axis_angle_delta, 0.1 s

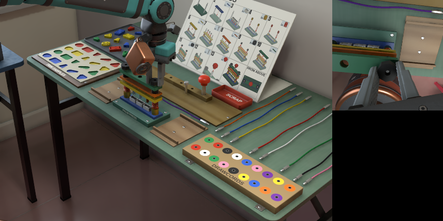R 678 -31 132, 0 0 -100, 36 -93 0, 28. Base. Camera -113 -1031 811, 55 65 -52, 77 -64 1

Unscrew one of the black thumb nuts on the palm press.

position: 0.0 0.0 0.0; rotation: 0.01 0.04 1.00 1.0; gripper: 1.5
base: 0.0 0.0 0.0
